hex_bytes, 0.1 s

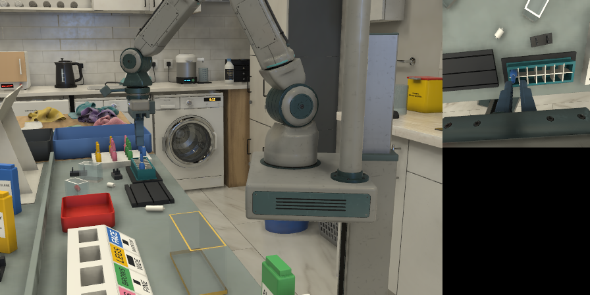R -233 261 1291, 0 100 0, -30 0 95, 12. Base. Camera 381, 0 21 98, 100 1 0

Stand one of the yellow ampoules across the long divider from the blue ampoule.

8768D37F9800800800D2C800800800
